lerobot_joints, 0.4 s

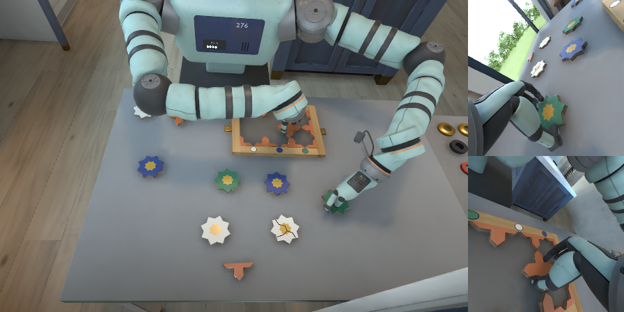R joints 98 11 -71 86 129 -77 -24, 327 187 883, 0 0 -100, -70 71 0, 22, tips 13 16 105, 13 63 105, 5 37 54. L joints 66 80 -56 99 117 -57 -7, 557 279 867, 0 0 -100, -63 78 0, 33, tips 12 -8 93, 13 -70 92, 5 -38 53. Torso joints 167. Base. Camera 843 -25 1482, -56 7 -83, 1 100 7
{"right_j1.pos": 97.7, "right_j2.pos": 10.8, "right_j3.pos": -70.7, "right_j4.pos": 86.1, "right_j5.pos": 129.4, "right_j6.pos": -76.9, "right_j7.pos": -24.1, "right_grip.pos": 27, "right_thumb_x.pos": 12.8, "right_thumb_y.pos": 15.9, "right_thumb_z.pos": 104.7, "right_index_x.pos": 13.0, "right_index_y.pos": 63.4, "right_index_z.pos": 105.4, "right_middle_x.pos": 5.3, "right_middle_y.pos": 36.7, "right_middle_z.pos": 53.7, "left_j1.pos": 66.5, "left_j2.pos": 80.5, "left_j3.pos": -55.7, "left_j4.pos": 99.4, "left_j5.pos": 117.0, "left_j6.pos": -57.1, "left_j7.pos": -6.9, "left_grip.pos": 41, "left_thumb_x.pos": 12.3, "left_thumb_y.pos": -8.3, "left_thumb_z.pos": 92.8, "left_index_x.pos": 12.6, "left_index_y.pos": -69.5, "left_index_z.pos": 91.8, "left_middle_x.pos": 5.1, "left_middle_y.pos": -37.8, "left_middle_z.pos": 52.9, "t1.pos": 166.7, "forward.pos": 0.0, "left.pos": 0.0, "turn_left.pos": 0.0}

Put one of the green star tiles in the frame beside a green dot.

{"right_j1.pos": 98.2, "right_j2.pos": 10.9, "right_j3.pos": -70.4, "right_j4.pos": 86.1, "right_j5.pos": 129.9, "right_j6.pos": -77.2, "right_j7.pos": -23.7, "right_grip.pos": 31, "right_thumb_x.pos": 12.9, "right_thumb_y.pos": 13.3, "right_thumb_z.pos": 104.7, "right_index_x.pos": 13.0, "right_index_y.pos": 65.7, "right_index_z.pos": 105.3, "right_middle_x.pos": 5.3, "right_middle_y.pos": 36.6, "right_middle_z.pos": 58.7, "left_j1.pos": 66.4, "left_j2.pos": 80.5, "left_j3.pos": -55.7, "left_j4.pos": 99.5, "left_j5.pos": 117.0, "left_j6.pos": -56.9, "left_j7.pos": -7.0, "left_grip.pos": 22, "left_thumb_x.pos": 12.7, "left_thumb_y.pos": -18.5, "left_thumb_z.pos": 91.5, "left_index_x.pos": 13.9, "left_index_y.pos": -59.9, "left_index_z.pos": 89.6, "left_middle_x.pos": 5.0, "left_middle_y.pos": -37.8, "left_middle_z.pos": 52.8, "t1.pos": 166.7, "forward.pos": 0.1, "left.pos": 0.1, "turn_left.pos": 0.0}
